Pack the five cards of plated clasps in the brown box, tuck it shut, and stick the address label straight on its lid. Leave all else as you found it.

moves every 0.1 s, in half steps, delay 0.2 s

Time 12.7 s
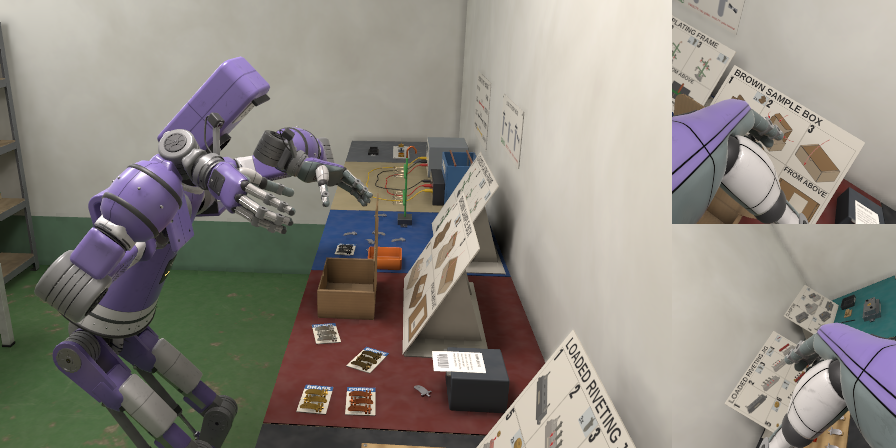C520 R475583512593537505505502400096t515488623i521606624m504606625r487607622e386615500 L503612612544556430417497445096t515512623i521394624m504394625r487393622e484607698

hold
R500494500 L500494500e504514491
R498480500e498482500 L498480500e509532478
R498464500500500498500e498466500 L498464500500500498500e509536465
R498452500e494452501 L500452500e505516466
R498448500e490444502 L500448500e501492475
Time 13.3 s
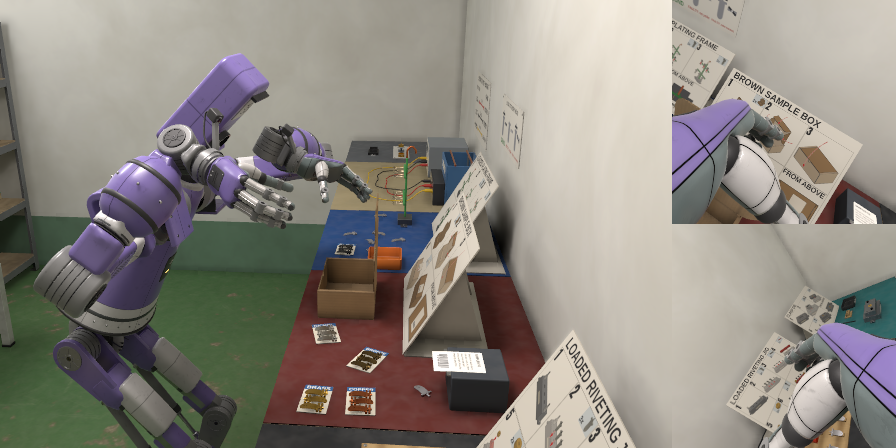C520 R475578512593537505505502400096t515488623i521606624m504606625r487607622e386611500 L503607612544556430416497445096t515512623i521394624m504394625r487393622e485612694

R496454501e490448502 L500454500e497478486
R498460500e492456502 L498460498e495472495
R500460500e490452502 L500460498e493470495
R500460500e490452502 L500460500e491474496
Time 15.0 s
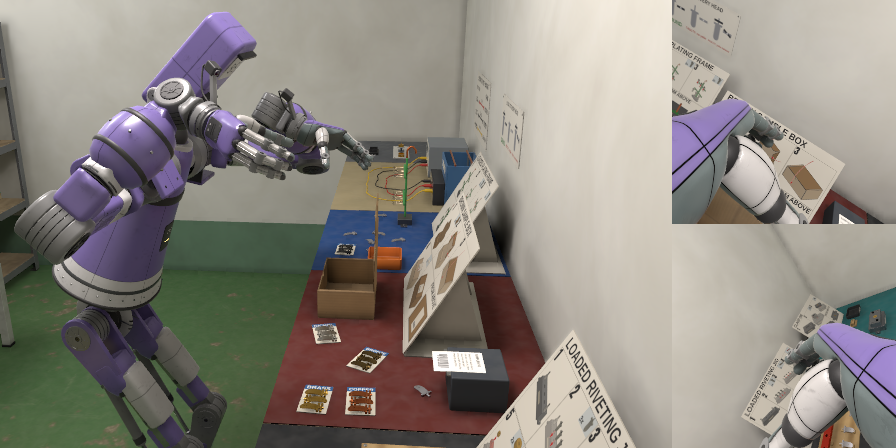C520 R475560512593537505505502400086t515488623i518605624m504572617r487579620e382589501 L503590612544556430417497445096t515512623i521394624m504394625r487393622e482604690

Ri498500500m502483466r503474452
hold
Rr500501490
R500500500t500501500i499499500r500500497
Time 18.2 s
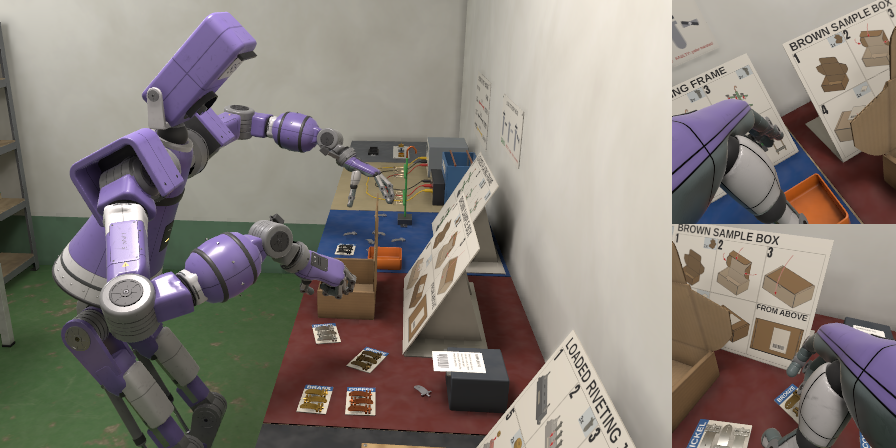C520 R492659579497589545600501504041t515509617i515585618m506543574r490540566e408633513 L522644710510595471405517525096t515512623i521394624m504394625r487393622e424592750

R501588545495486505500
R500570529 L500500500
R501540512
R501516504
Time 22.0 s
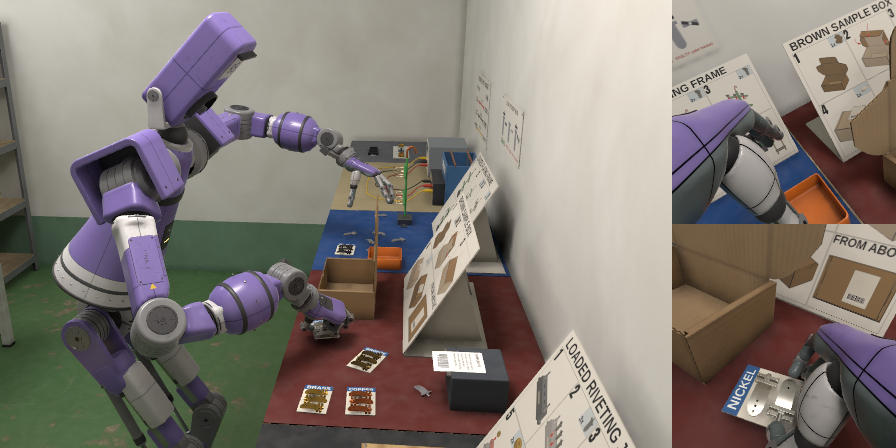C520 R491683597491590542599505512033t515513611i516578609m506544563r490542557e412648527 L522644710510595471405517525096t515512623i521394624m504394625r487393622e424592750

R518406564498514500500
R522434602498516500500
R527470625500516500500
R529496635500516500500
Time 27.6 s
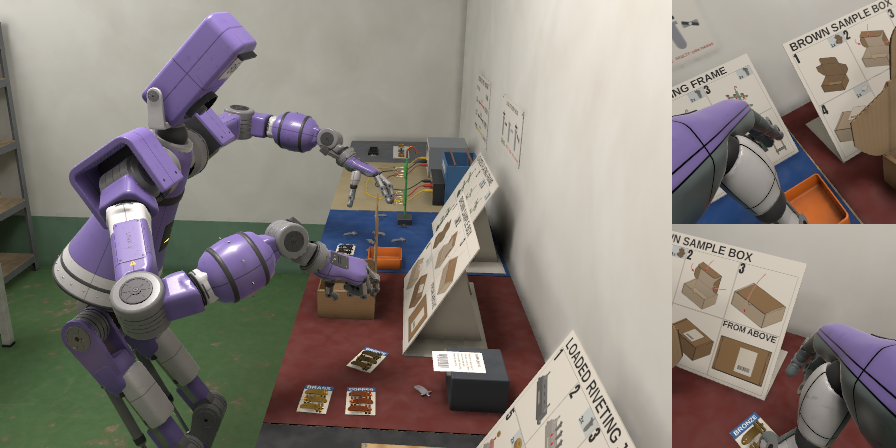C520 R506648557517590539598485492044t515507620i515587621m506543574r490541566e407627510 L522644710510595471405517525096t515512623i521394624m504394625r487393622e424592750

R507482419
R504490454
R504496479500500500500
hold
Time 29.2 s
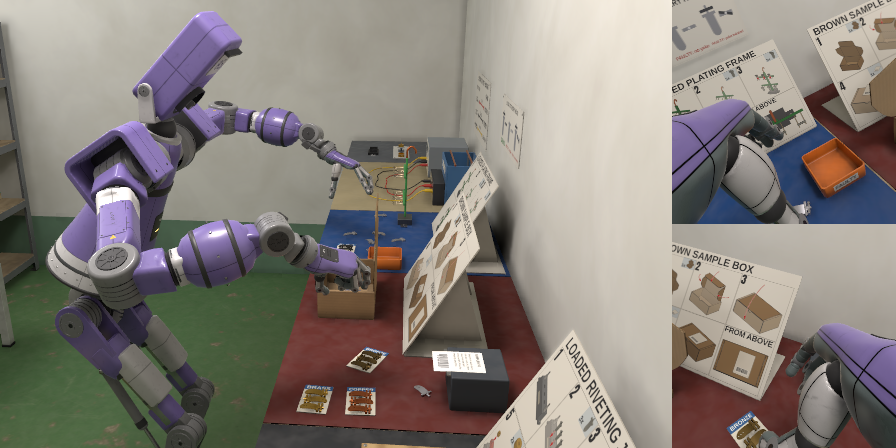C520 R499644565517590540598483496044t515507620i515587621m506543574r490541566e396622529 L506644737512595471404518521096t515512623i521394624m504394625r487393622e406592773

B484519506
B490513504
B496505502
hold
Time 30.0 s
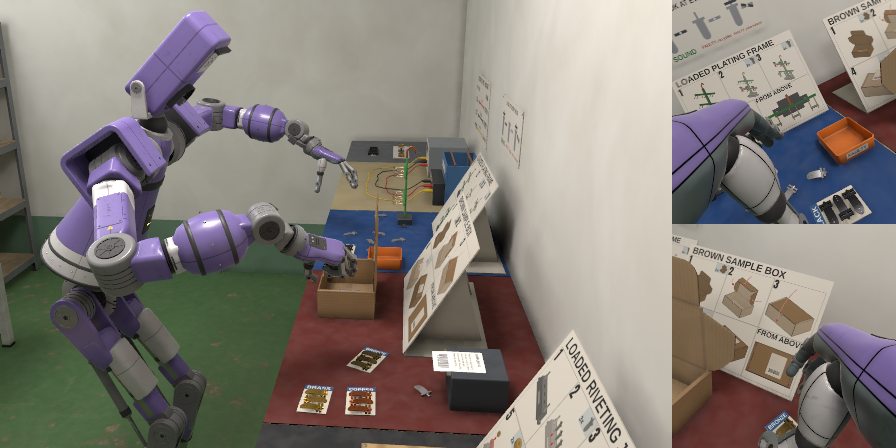C520 R494644577516590540599483498044t515507620i515587621m506543574r490541566e392622539 L498644750512595472403518519096t515512623i521394624m504394625r487393622e397592783

hold
hold
R507512493500504502500 L507500477498500500500
R514526484501510504500 L513502452494500501500
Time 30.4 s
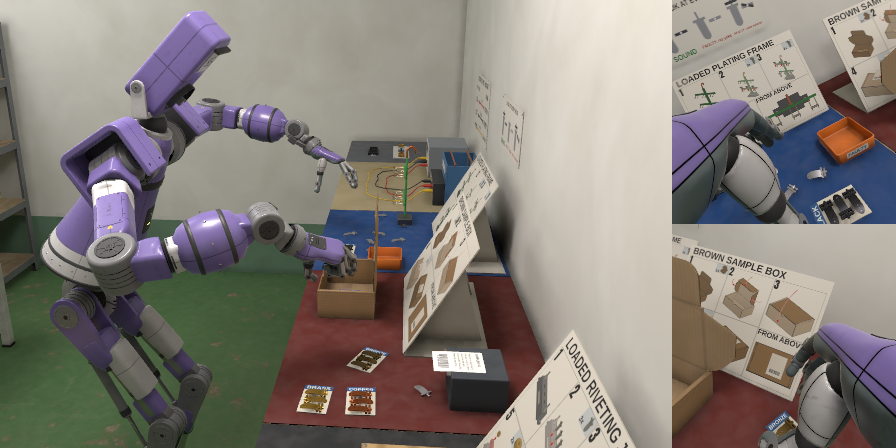C520 R494644577516590540599483498044t515507620i515587621m506543574r490541566e392622539 L498644750512595472403518519096t515512623i521394624m504394625r487393622e397592783

R522542472503518508500 L522502420490502501500
R527552466503526510500 L529502397486504502500
R529556465504530512500 L533504382484504504500
R529556465504530512500 L532502388486502504500
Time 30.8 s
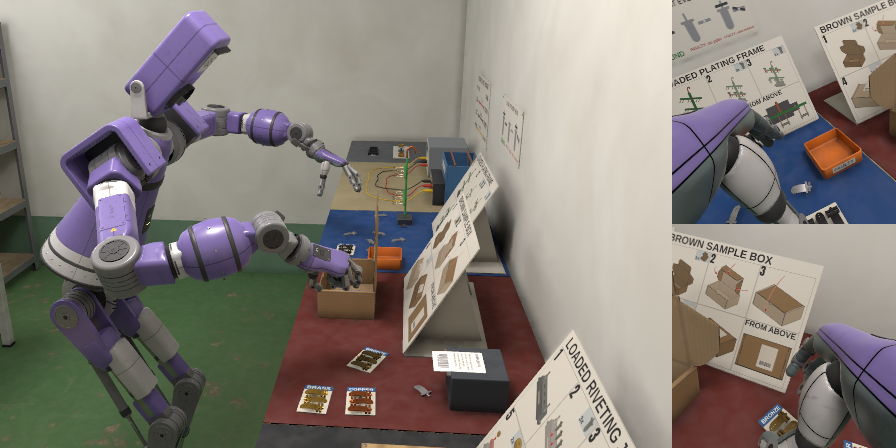C520 R499653572517590540598488485044t515507620i515587621m506543574r490541566e394625541 L502644733510593465403518519096t515512623i521394624m504394625r487393622e404600782

R529554463504530512500 L525502409490502501500
R527554466504530512500 L517502439494500501500
R524560470504530512500 L507500469496500501500
R522562472503526510500 L501500492
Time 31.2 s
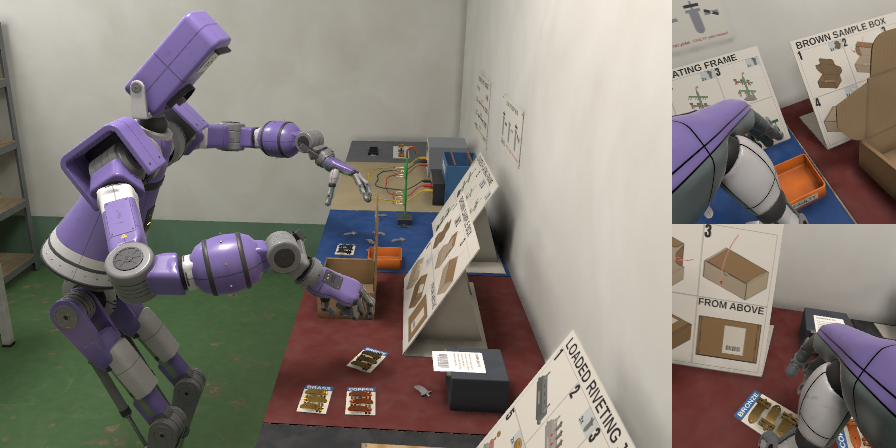C520 R505665564517590540593498464044t515507620i515587621m506543574r490541566e399630546 L507645713507590458403517519096t515512623i521394624m504394625r487393622e415610776

R515556482501520508500
R510546488501514504500
R503528495500508502500
R500510498
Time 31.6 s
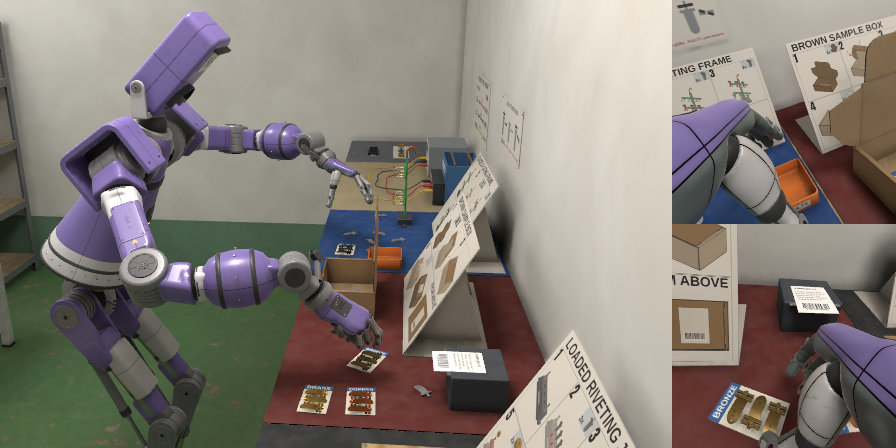C520 R508677560518590539586505450044t515507620i515587621m506543574r490541566e403634550 L507645712507590457403517519096t515512623i521394624m504394625r487393622e416611776

L500500500
hold
R502502502
R508516511
R513532522
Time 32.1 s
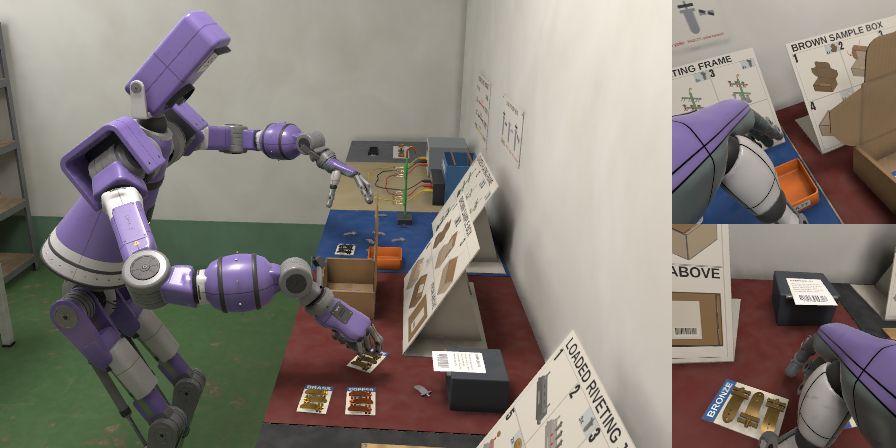C520 R509678560518590539586505449044t515507620i515587621m506543574r490541566e403635551 L507645712507590457403517519096t515512623i521394624m504394625r487393622e416611776

R514544528
R514546526
R511538519
R506528513
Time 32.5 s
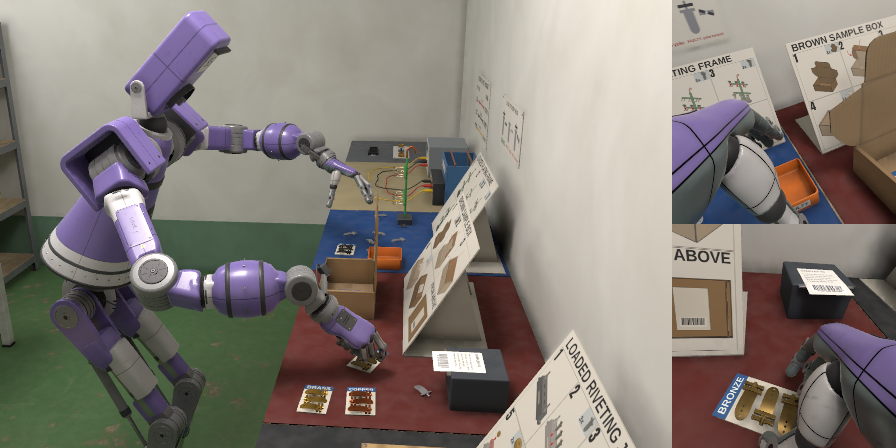C520 R512686564518590539586505449044t515507620i515587621m506543574r490541566e406639555 L507645712507590457403517519096t515512623i521394624m504394625r487393622e416611776

R503512506
R499510504
R498510502500498502500
hold
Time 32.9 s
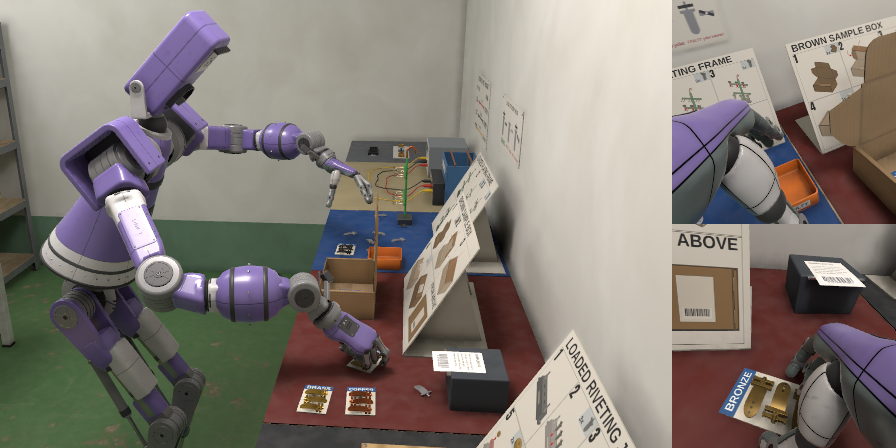C520 R513689566519590538586504448043t515507620i515587620m506543574r490541566e407640557 L507645712508590457403517519096t515512623i521394624m504394625r487393622e416611776

hold
R499516506t500502497i500498496
R501522510t500507489i501492487
R501524510t501512487i502488488
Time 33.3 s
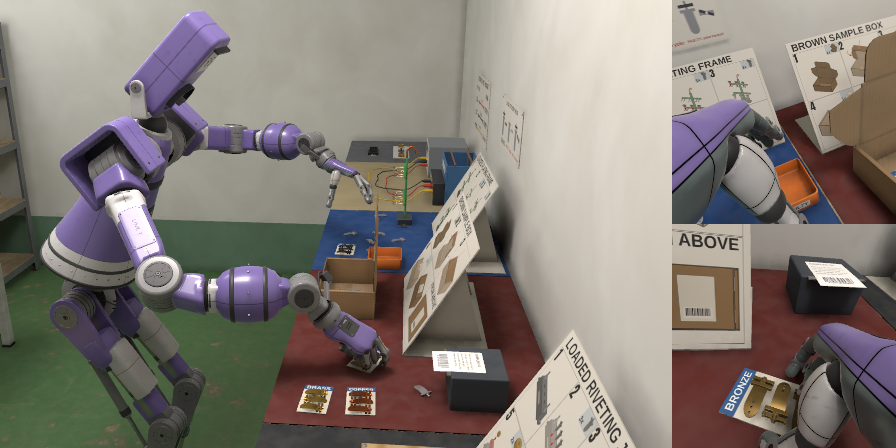C520 R513689566519590538586503449043t515507619i515586619m506543574r490541566e407640557 L507645712508590457403517519096t515512623i521394624m504394625r487393622e416611776

R499518506t501511490i502487492
R500508502t500511496i499501501
Rt498503501i500495500
Rt498507501i501491499m500500497r500500497
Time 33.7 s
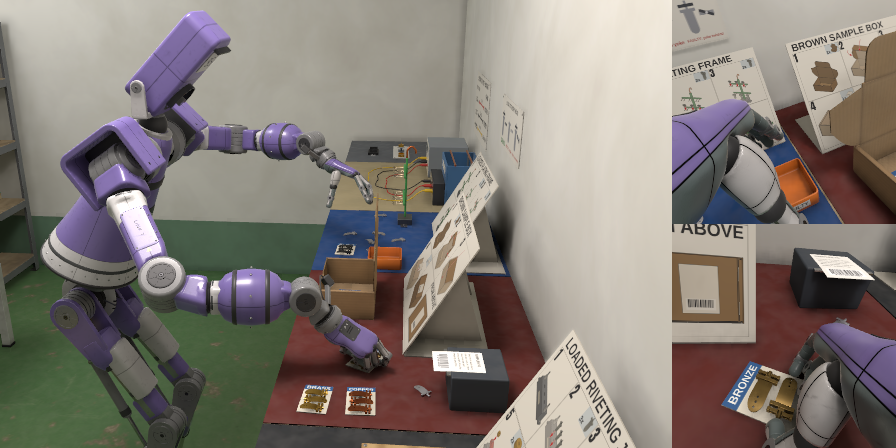C520 R513692567518591538586504449032t518514609i516580608m506543574r490541566e408641558 L507645712508590457403517519096t515512623i521394624m504394625r487393622e416611776

Rt499511500i502486497
Rt499513499m500500497r500500497
Rt499513498i502488496m500500497r500500497
Rm500500497
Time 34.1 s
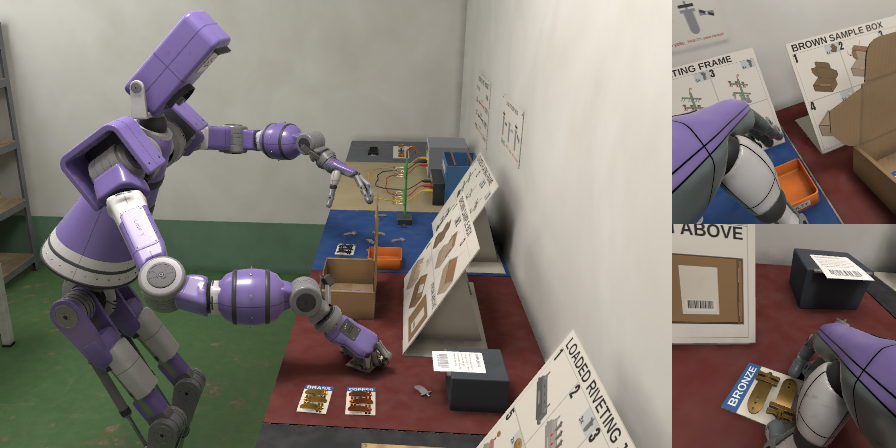C520 R513692567518590539586504449032t517514611i516579609m506544570r490541562e408641558 L507645712508590457403517519096t515512623i521394624m504394625r487393622e416611776

Rm500500497r500500497
Rm500500497r500500497
R498502502
R498498502m500500497r500501497
R500490500
R498478502
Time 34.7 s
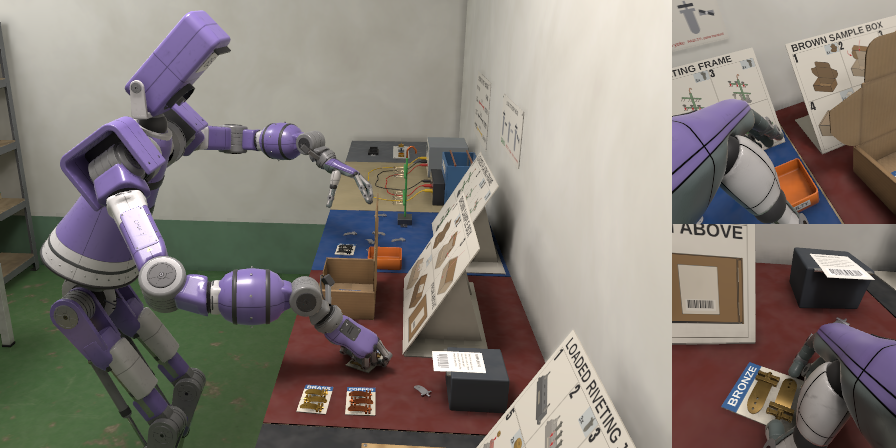C520 R513692567518590539586505449032t516514611i516579609m506544566r490541558e408641558 L507645712507590457403517519096t515512623i521394624m504394625r487393622e416611776

R496454513500498500500m500501498r500501499
R488434528500494500500e492478477
R477422560500488500500
R463422592500482500500
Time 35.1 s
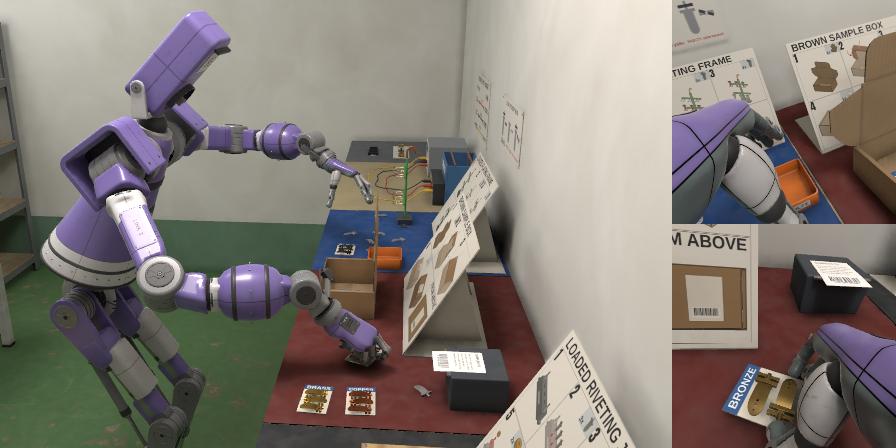C520 R512682570517591539587504451033t515514611i516578609m506544563r490542556e407638555 L507645712507590457403517519096t515512623i521394624m504394625r487393622e416611776

R454432614500478500500
R452446623500476502500
R453458630502476502500
R456466638502474502500
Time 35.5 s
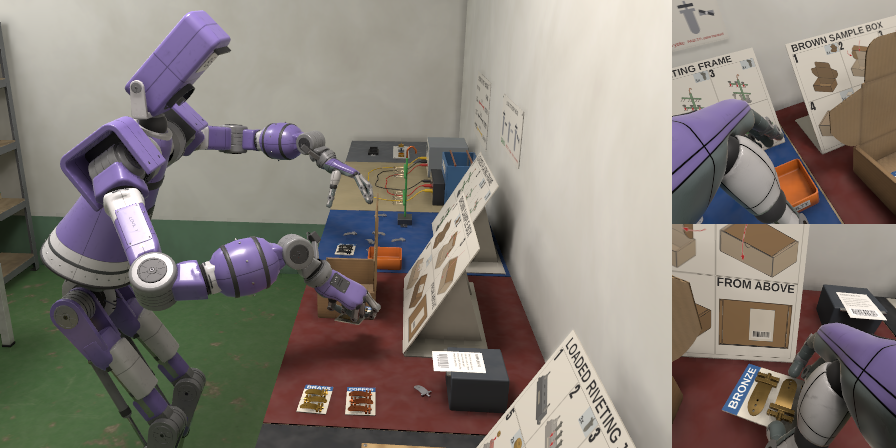C520 R504669590513591540592504462033t515514611i516578608m506545563r490543556e405637554 L507645712507590457403517519096t515512623i521394624m504394625r487393622e416611776

R469480640500474502500t501514497i501488497r500501500e540516540
R489494641500476502500e555518556
R516508635502480500500e564518575
R537516622502482500500
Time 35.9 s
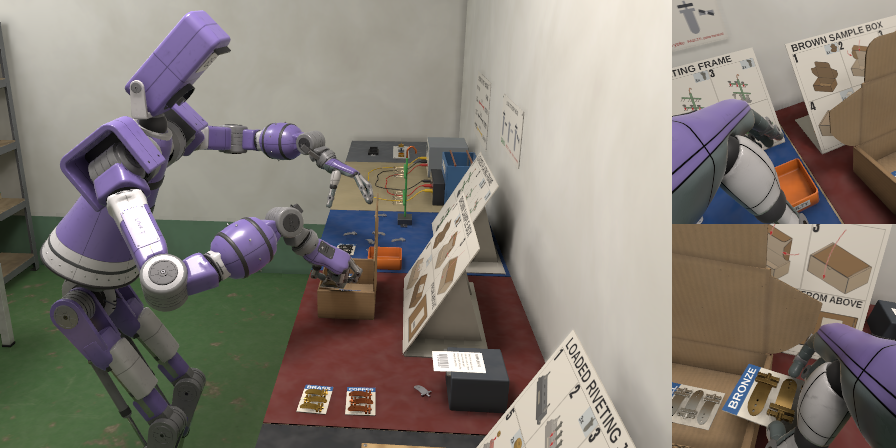C520 R496663619505591542598504479033t515514611i516578609m506545563r490543556e413641562 L507645712507590457403517519096t515512623i521394624m504394625r487393622e416611776

R536514594500488500500
R526510565
R515504532
hold
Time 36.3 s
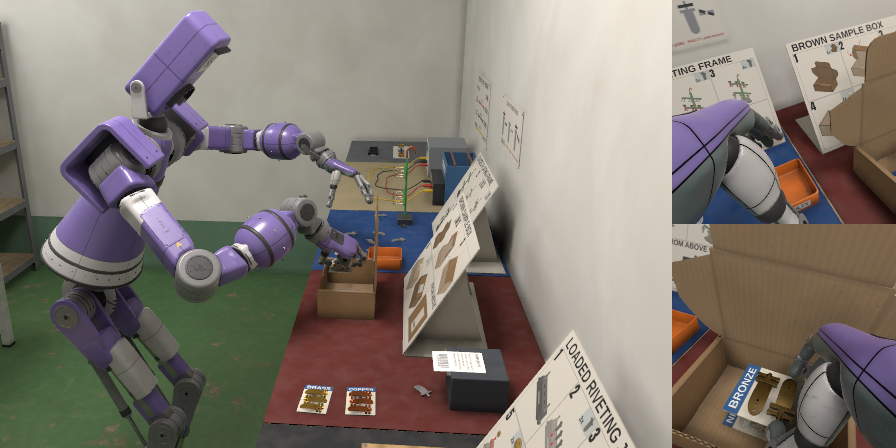C520 R503666644500591542599505490033t515514611i516579609m506545563r490543556e425643577 L507645712507590457403517519096t515512623i521394624m504394625r487393622e416611776

hold
hold
hold
hold
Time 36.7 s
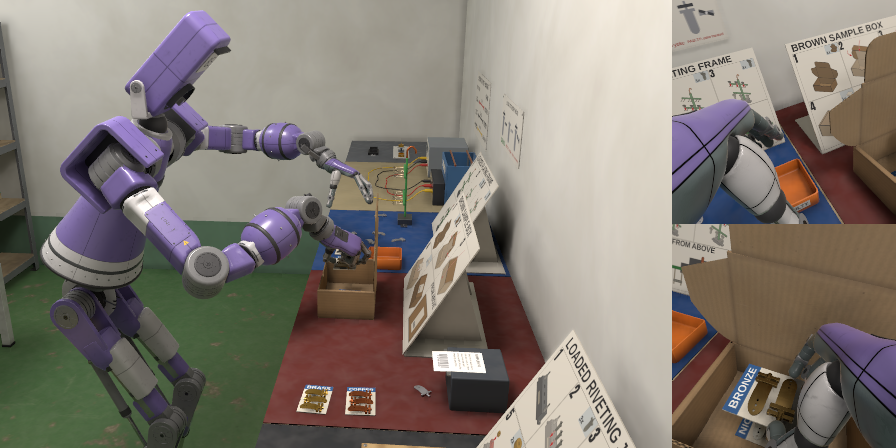C520 R504666645500591542599505490033t515514611i516579609m506545563r490543556e425643578 L507645712507590457403517519096t515512623i521394624m504394625r487393622e416611776

R502518500
R506538499
R508560499
R506572501t502513497
R504574499
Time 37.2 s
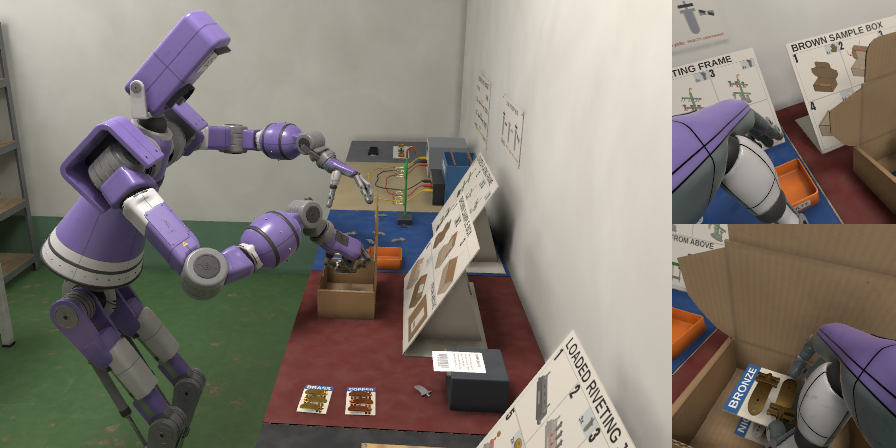C520 R505674645500591542599505490033t515514611i516579609m506545563r490543556e423646579 L507645712507590457403517519096t515512623i521394624m504394625r487393622e416611776

R504566499
R502546500
R500526500
R500510500e499498496
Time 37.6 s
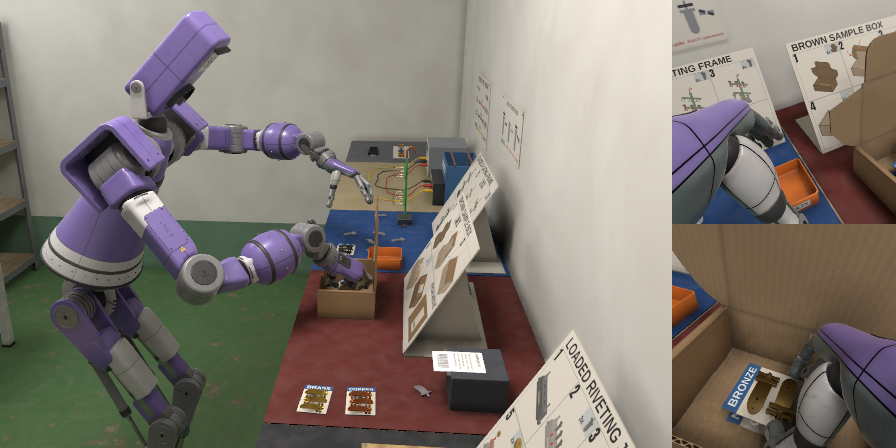C520 R506687645500591542599505490033t517513611i516578609m506545563r490543556e421650582 L507645712507590457403517519096t515512623i521394624m504394625r487393622e416611776

hold
hold
R500500500
hold
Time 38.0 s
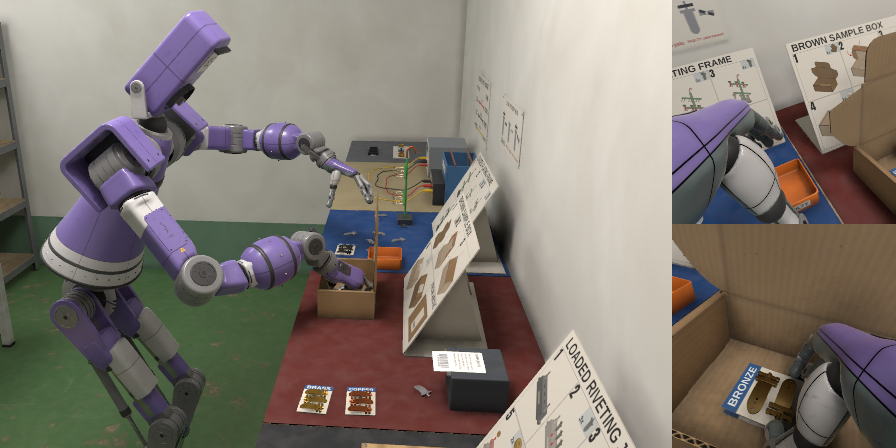C520 R506689645500591542599505490033t517513611i516578609m506545563r490543556e421649581 L507645712507590457403517519096t515512623i521394624m504394625r487393622e416611776

Li499500500m500507500r500502500
Li497500500m500533494r500520501
Li495500500m501556473r501552487
Li495500500m502552456r502563457
Lm502529460r502544447
Lm501509477r502516459
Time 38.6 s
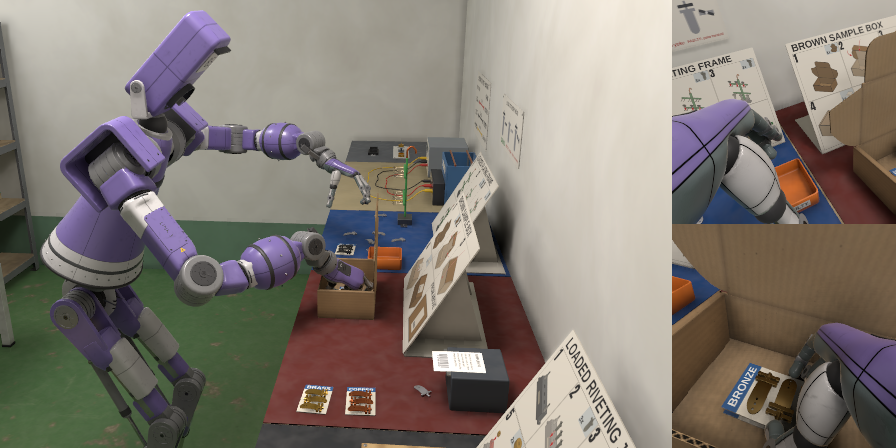C520 R506689645500591542599505490033t517513611i516578609m506545563r490543556e421649581 L507645712507590457403517519080t515512623i517395624m505439611r488430617e416611776

Lm501503492r501502485
Lm500501494r500500494
Lm500500496
Rt500508499i501494499 L501506506t500495502i500510502
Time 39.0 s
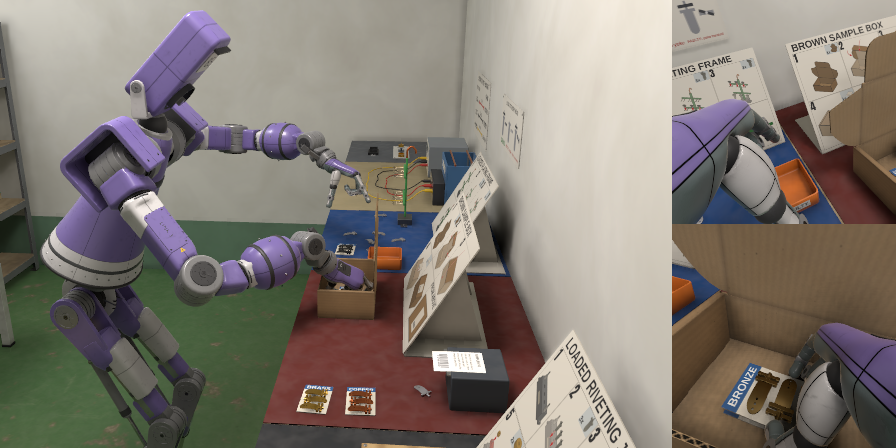C520 R506689645500591542599505490033t517513611i516578609m506545563r490543556e421649581 L507645712507590457403517519071t515512623i515395624m506457577r490461569e416611776

Rt500501500i500499500 L501518520500500502500t500490502i500516501
R500496498t500499501i500501501 L500536538503498506500t500489501i500516497
R500494498t500498503i500502503 L499554559506496511500t500489500i500511492
R501492496t499497505i499503505 L499566573506496515500t500491496i500504494
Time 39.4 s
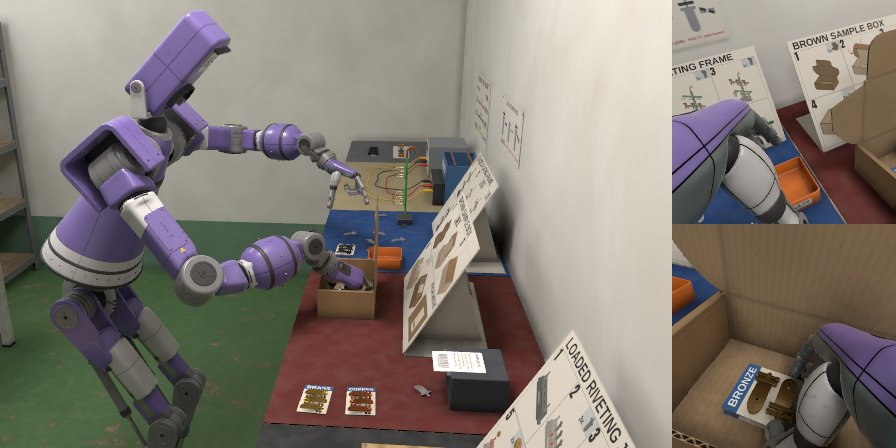C520 R506689645500591542599505490033t517513611i516578609m506545563r490543556e421649581 L507647715507590457403516519058t515505625i515407625m506457574r490460566e415611776

R501490494t500494508i500507510m500499505r500498504 L501574585507496517500t500491493i500501497
R499482494t499497505m500500506r500497506 L500578583507494517500t500491500i500507498m500500499r500499499e502508498
R500472498i500504506m500500506r500497507 L499578573506494515500t500503502i500501499m500499500r500499500e507510495
R498454498t499500500m500500506r500499506 L500570555506496511500t500501499m500499500
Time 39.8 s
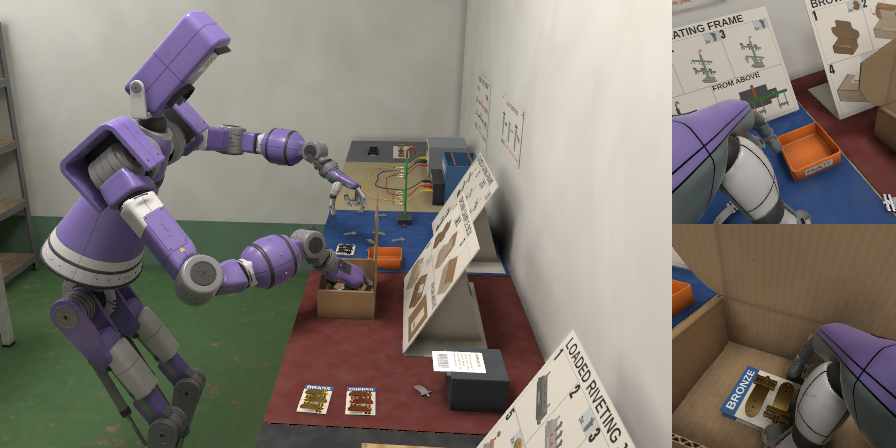C520 R506686644500591542599505490042t516508619i515586619m506544567r490541559e421649580 L507665734496592462401502515040t515492620i515416618m506457574r490460566e414612776

R492428499t499499501m500499505r500500504 L499558533505498507500t499500494m500500501r500500501
R481414483500500498500t499498501 L498540516t499498495i500498500
R464416447499498494500m500500502r500500501 L501518506502500502500t500499496m500501500
R455436414499496492500t500499500r500500501
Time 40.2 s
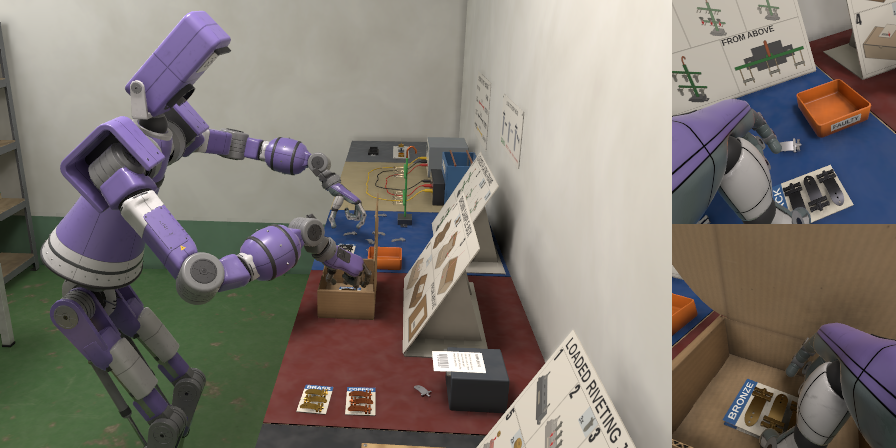C520 R504672642501591542599504490043t515508620i515587621m506543573r490540565e422645577 L507677742491593465401496514040t515492618i515416617m506456575r490459566e415616774

R459456391499494490500e439468404 Lt500500499
R472464381499494490500e433458405
R487460376498494488500e437452416
R497456373498494488500e440448426
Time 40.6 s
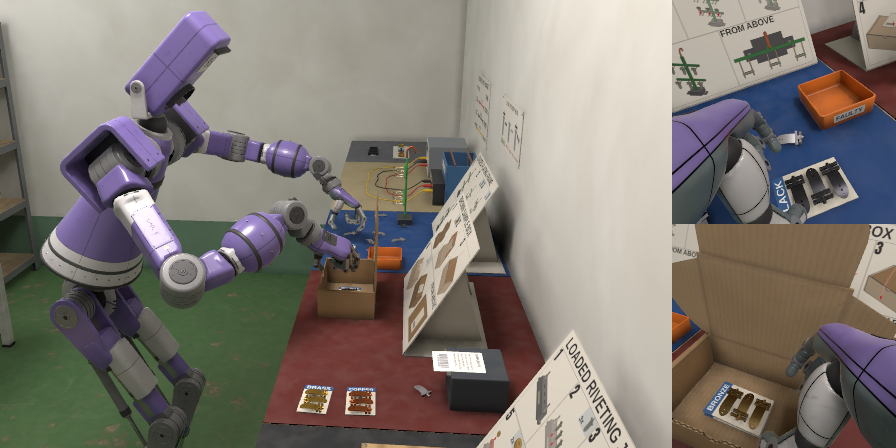C520 R496660621507591541600496493043t515507620i515587621m506544574r490540566e410639558 L507677742491593465401495514040t515491617i515415617m506457574r490460566e416616774

R500456377500494488500e444446438
R498456379500496488500
R495460384499496490500
R489468402499496492500
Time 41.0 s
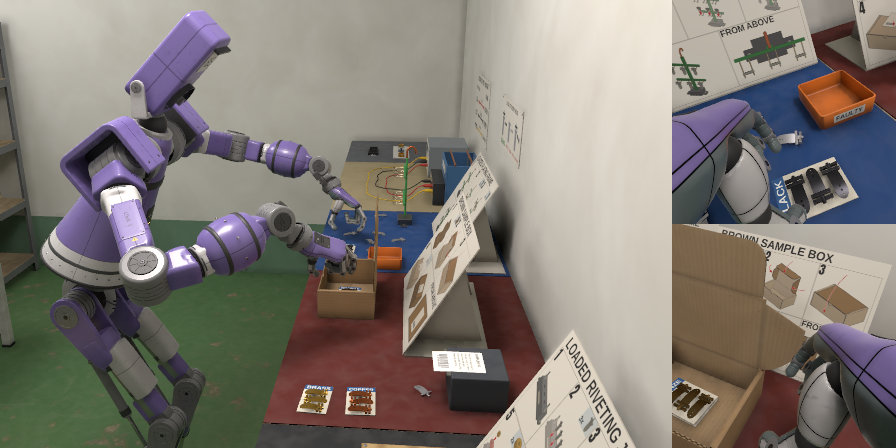C520 R495652598513590541599487496043t515507620i515587621m506544574r490540566e398627544 L507677742491593465401495514040t515491617i515415617m506457574r490460566e416616774

R492476430
R493486456
R497494482
R499500496
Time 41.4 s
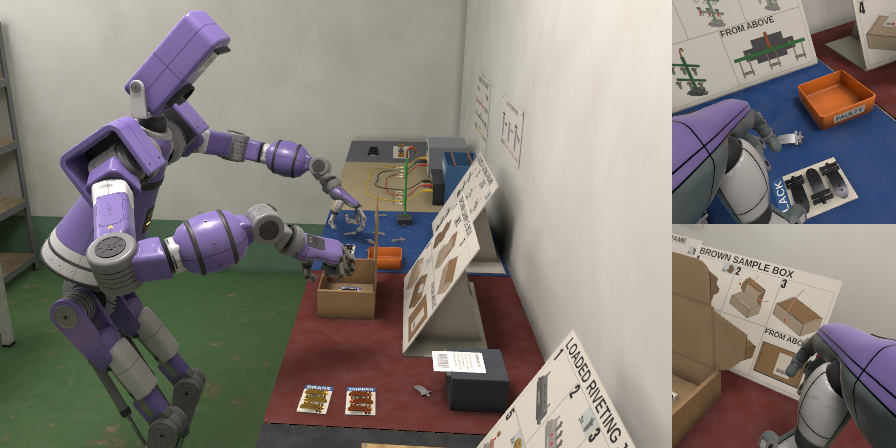C520 R493645578517590541598482499043t515507620i515587621m506544574r490540566e390620539 L507677742491593465401495514040t515491617i515415617m506457574r490460566e416616774

hold
hold
L498516488t500501502i500498503
L496534474
L495546468t500501502
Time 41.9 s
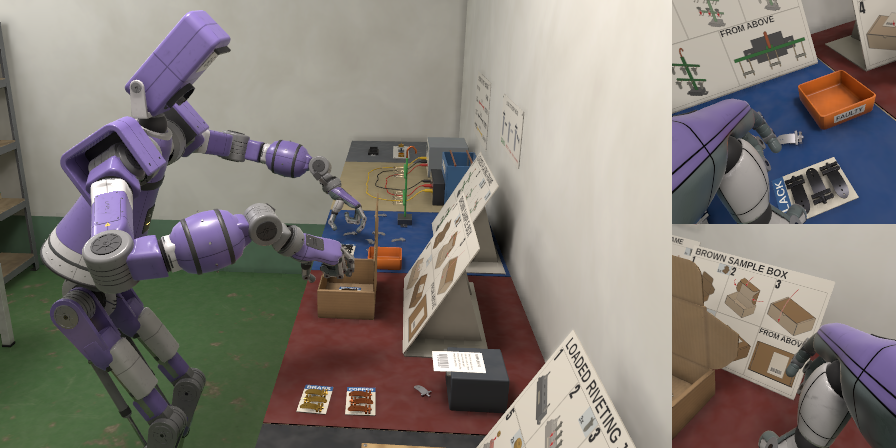C520 R493645577517590541598483498043t515507620i515587621m506544574r490540566e390620538 L507679741491593465401495514041t515492617i515414618m506457574r490460566e416617774

L496548470t500501502
L497540478
L498528486
L499514494
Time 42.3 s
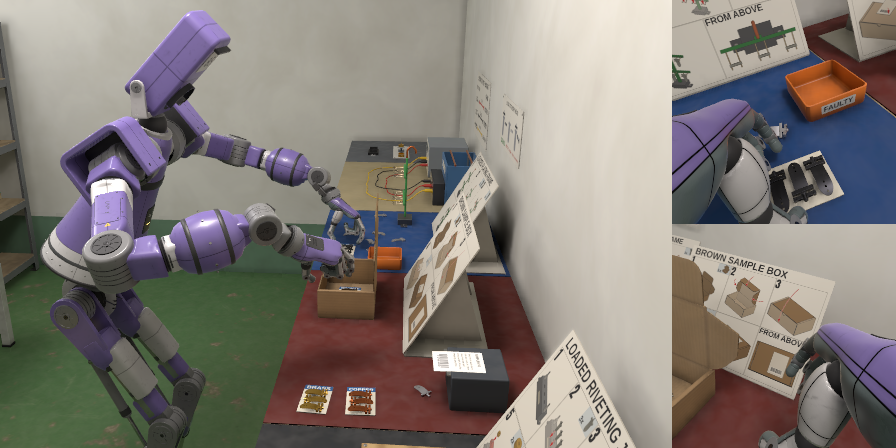C520 R493645577516590541598483498043t515507620i515587621m506544574r490540566e390620538 L506687736491593465401495514043t515493620i515413620m506457574r490460566e417621772

L498506498
hold
hold
L497514494t500498497i500502496
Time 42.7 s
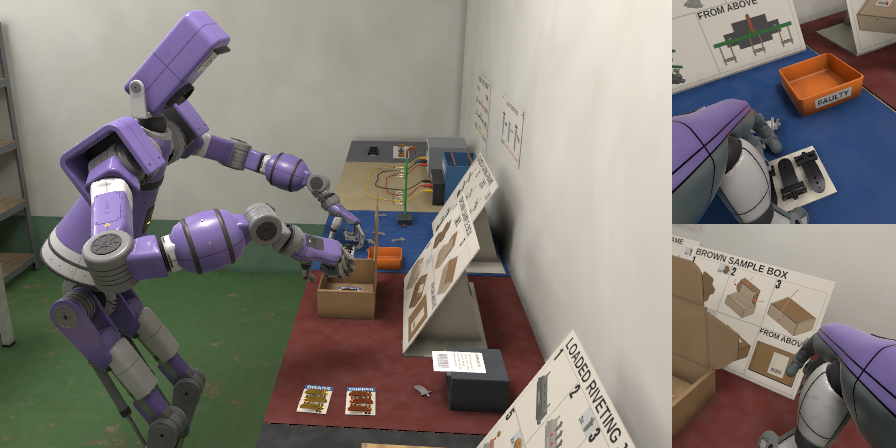C520 R493645577517590541598483498043t515507620i515587621m506544574r490540566e390620538 L506689735492593465401496513043t515493620i515414620m506457574r490460566e417622771

L497524492t501493489i501508488
L495524493t501488487i501512489
L495520493t500488490i501512492
L500510498t501489495i501507498
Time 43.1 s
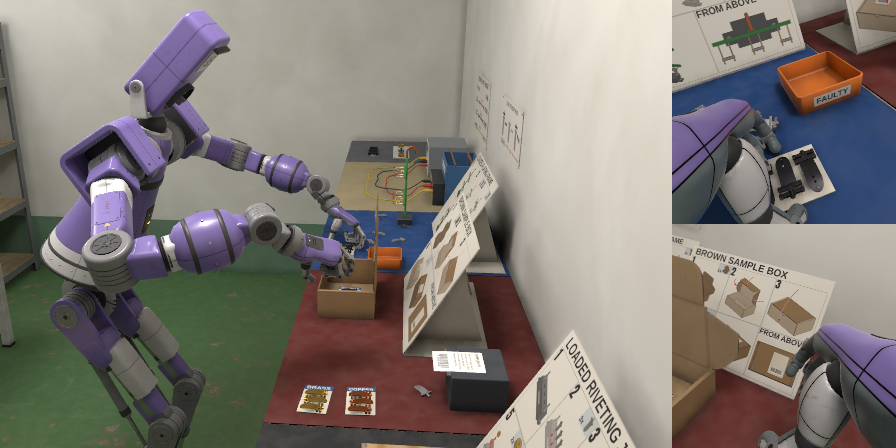C520 R493645577516590541598483498043t515507620i515587621m506544574r490540566e390620538 L505692734491593465401495513032t516487611i516421610m506457574r490460566e417623771

Lt498497501i500504500m500500499r500500499
Lt499492500i501509499m500500497r500500497
Lt499488500i501512498
Lt499487499m500500497r500500497
Lt499486498i501511497m500500497r500500497
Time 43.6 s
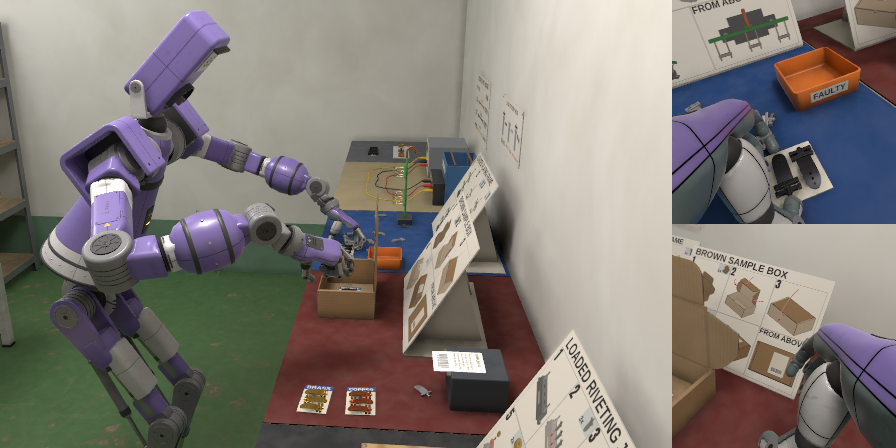C520 R493645577517590541598483498043t515507620i515587621m506544574r490540566e390620538 L506692734491593465401496513033t517487610i516422609m506457573r490459564e417623770

Lm500500497
Li502512496m500500497r500500497
hold
L498504498m500500497r500499497
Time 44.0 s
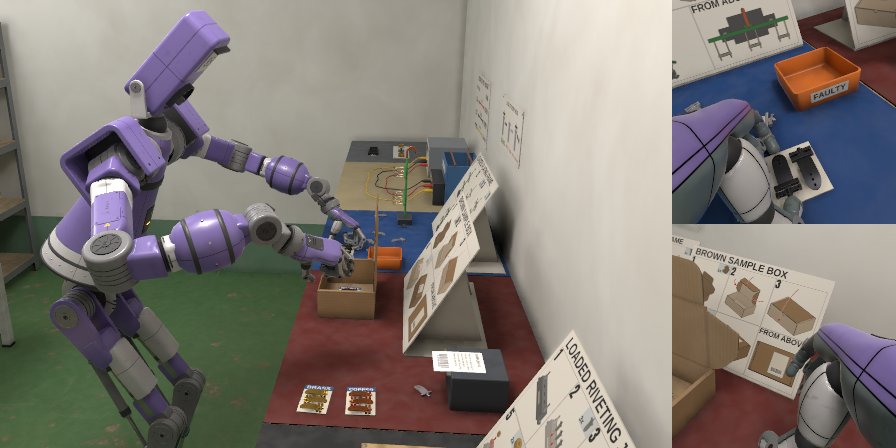C520 R493645577517590541598483498043t515507620i515587621m506544574r490540566e390620538 L506692734491593465401495513033t517487610i516422609m506457568r490459560e417623770

L498500498
L498496500m500500497r500499497
L498488500
L499472494
L501456480m500499498r500499499
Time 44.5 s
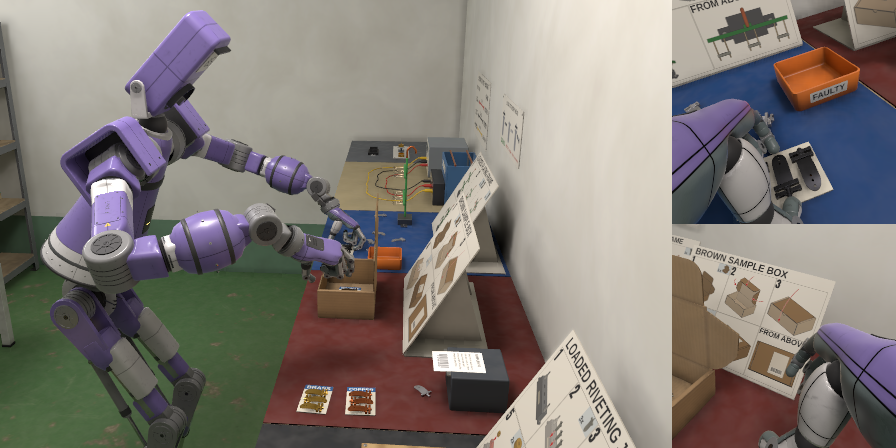C520 R493645577516590541598483498043t515507620i515587621m506544574r490540566e390620538 L505691733491593465401495514032t515487611i516422609m506457565r490458557e417623771

L500442449
L498432421
L494436394500498500500
L491442374
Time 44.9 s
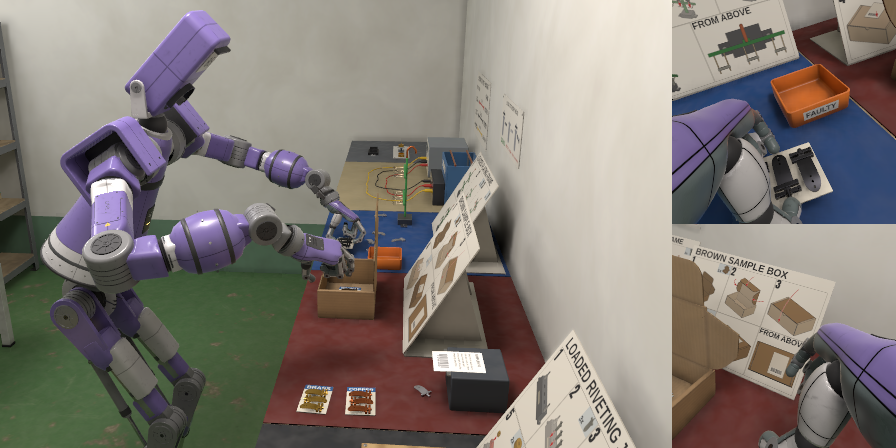C520 R493645577516590541598483498043t515507620i515587621m506544574r490540566e390620538 L505679723491593465401495513033t515487611i516422609m506456563r490457556e418619772

L489450370e540512472
L486452369498498500500e549516462
L486456367
L487460362
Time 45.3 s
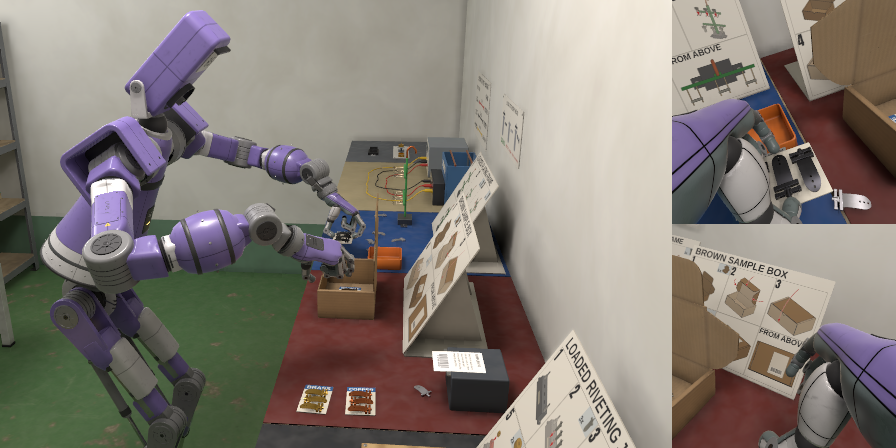C520 R493645577516590541598483498043t515507620i515587621m506544574r490540566e390620538 L503669700491593465401495512033t515487611i516422609m506456563r490457556e426622766

L496478363500498500500
L504496362
L512512365e561528396
L516520380t502486497i501511497m500499500e550520401
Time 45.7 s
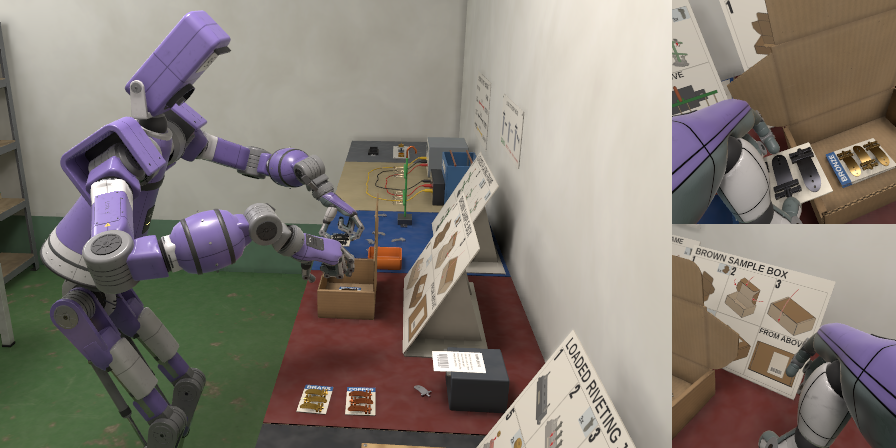C520 R493645577516590541598483498044t515507620i515587621m506544574r490540566e390620538 L501663666491593465401495511033t515487611i516422609m506456563r490457556e439629748

L514518405e534516418
L507508438e520510444
L503500467e510502470
hold
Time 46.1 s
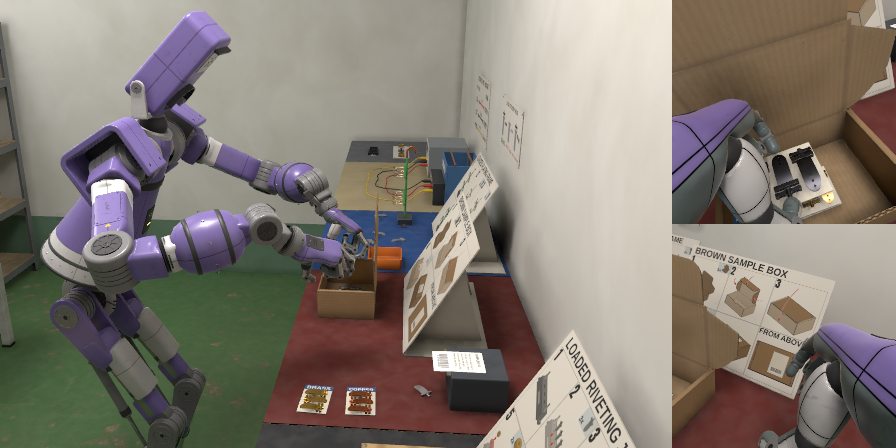C520 R493645577516590541598483498043t515507620i515587621m506544574r490540566e390620538 L503666646491593465401495511033t516487611i516422609m506455563r490457556e447632731

hold
L500502502500498500500
hold
hold
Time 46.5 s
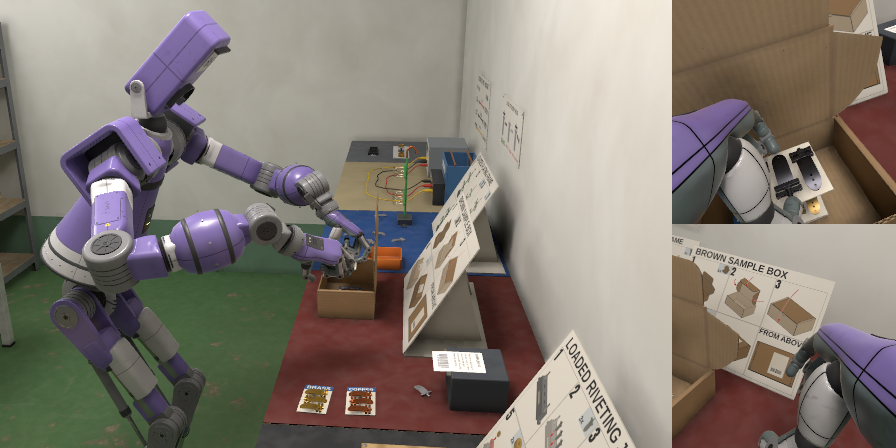C520 R493645577516590541598483498043t515507620i515587621m506544574r490540566e390620538 L504666644492593465401495510033t516487611i516422609m506455563r490457556e448632730

L502518500
L506536499
L508556499
L508568499
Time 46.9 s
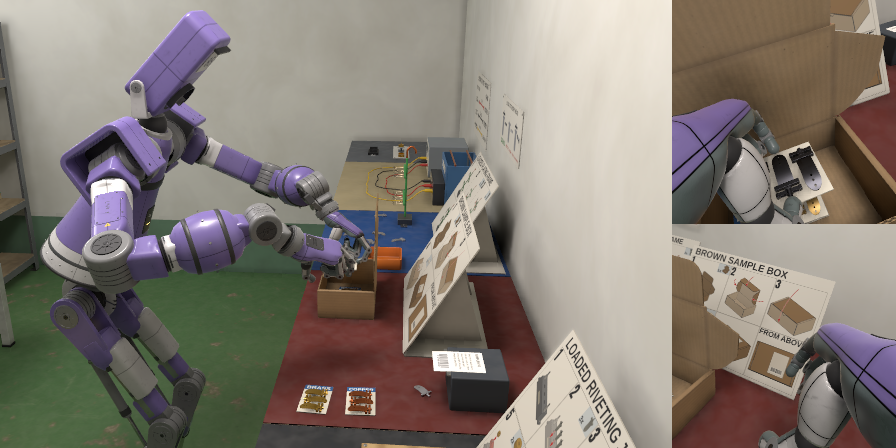C520 R493645577516590541598483498043t515507620i515587621m506544574r490540566e390620538 L504669644492593465401495510033t516487611i516422609m506455563r490457556e447634729

L504566499
L502558502
L502538502
L502524500
